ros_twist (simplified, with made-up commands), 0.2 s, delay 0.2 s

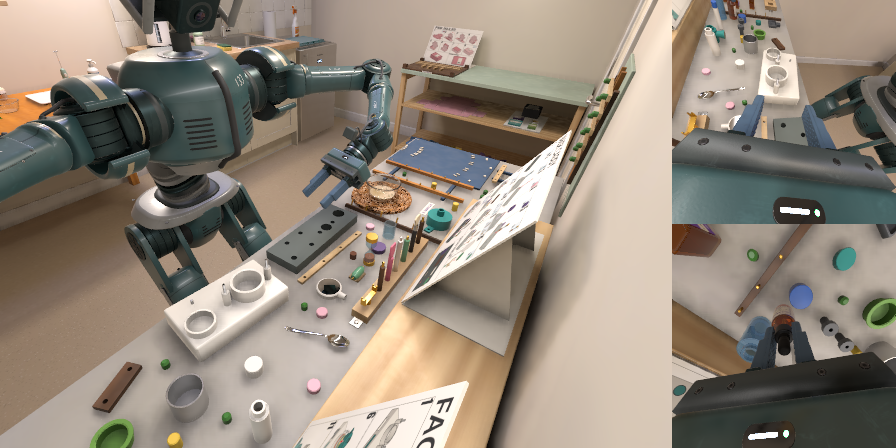R 469 -596 91, 1 1 -100, -83 55 0, 22. L 338 57 195, -21 -85 -48, -97 26 -3, 54. Base. Camera 738 -477 605, -44 68 -59, 82 57 4

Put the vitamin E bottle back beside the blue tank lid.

right_twist: {linear: {x: 0.000, y: -0.001, z: -0.024}, angular: {x: 0.00, y: 0.00, z: 0.00}}
right_gripper: {position: 0.000}
left_twist: {linear: {x: 0.000, y: 0.000, z: 0.000}, angular: {x: 0.00, y: 0.00, z: 0.00}}
left_gripper: {position: 0.054}
cmd_vel: {linear: {x: 0.000, y: 0.000}, angular: {z: 0.00}}
